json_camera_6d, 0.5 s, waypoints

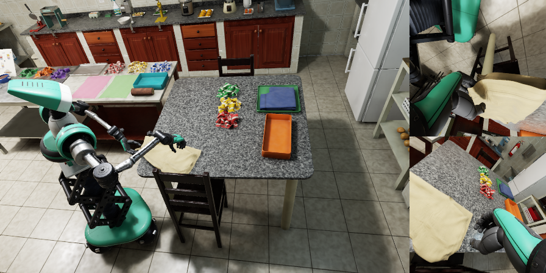R -169 73 1593, 12 73 68, 47 -64 61, 22, tips 15 29 125, 21 66 125, 4 65 125, -13 66 122, -28 68 109. L -471 82 1920, 99 14 -5, 12 -95 -29, 30, tips 15 -26 124, 21 -73 125, 4 -69 124, -13 -68 121, -28 -70 110. Base. Camera 2109, -13 -73 -68
{"right": {"position": [-0.169, 0.073, 1.593], "rotation": [-0.875, -0.247, 0.416, 0.469, -0.642, 0.607], "gripper": 0.022, "thumb": [0.015, 0.029, 0.125], "index": [0.021, 0.066, 0.125], "middle": [0.004, 0.065, 0.125], "ring": [-0.013, 0.066, 0.122], "little": [-0.028, 0.068, 0.109]}, "left": {"position": [-0.471, 0.082, 1.920], "rotation": [0.091, -0.276, 0.957, 0.124, -0.950, -0.286], "gripper": 0.030, "thumb": [0.015, -0.026, 0.124], "index": [0.021, -0.073, 0.125], "middle": [0.004, -0.069, 0.124], "ring": [-0.013, -0.068, 0.121], "little": [-0.028, -0.070, 0.110]}, "base": [0.000, 0.000, 0.000]}

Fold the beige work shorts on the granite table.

{"right": {"position": [-0.169, 0.073, 1.593], "rotation": [-0.875, -0.247, 0.416, 0.469, -0.642, 0.607], "gripper": 0.021, "thumb": [0.015, 0.028, 0.125], "index": [0.021, 0.066, 0.125], "middle": [0.004, 0.066, 0.125], "ring": [-0.013, 0.066, 0.122], "little": [-0.028, 0.069, 0.109]}, "left": {"position": [-0.473, 0.083, 1.920], "rotation": [0.091, -0.276, 0.957, 0.124, -0.950, -0.286], "gripper": 0.026, "thumb": [0.015, -0.026, 0.124], "index": [0.022, -0.067, 0.125], "middle": [0.004, -0.068, 0.125], "ring": [-0.012, -0.068, 0.121], "little": [-0.028, -0.070, 0.110]}, "base": [-0.002, 0.002, 0.000]}
